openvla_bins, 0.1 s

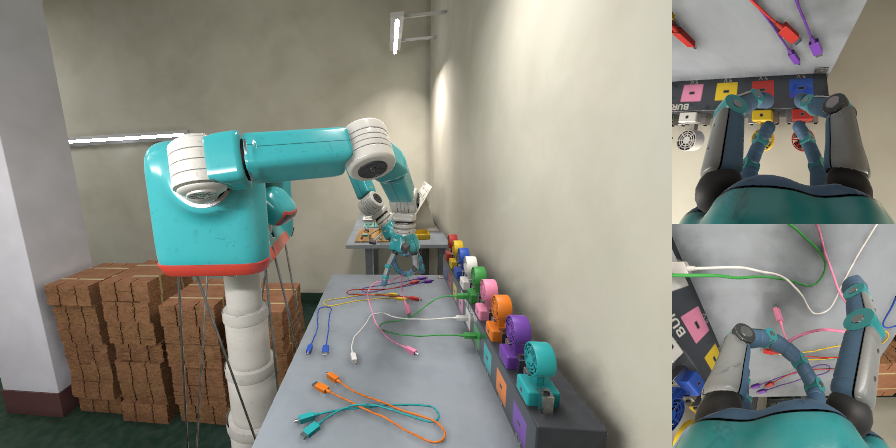R 191 146 957, 3 98 19, -59 -14 80, 0, tips 0 -3 109, 76 0 122, 0 5 109, -75 0 122. L 264 89 1215, 66 75 -1, -33 30 89, 34, tips 0 24 123, 24 0 123, 0 -24 123, -24 0 123. Base. Camera 465, -5 -98 -19

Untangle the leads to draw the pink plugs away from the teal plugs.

115 138 132 128 128 128 0 128 128 128 128 128 128 128 128 128 128 128 128 128 128 128 128 128 128 70 128 128 128 128 128 128 128 128 128 128 128 128 128 128 128
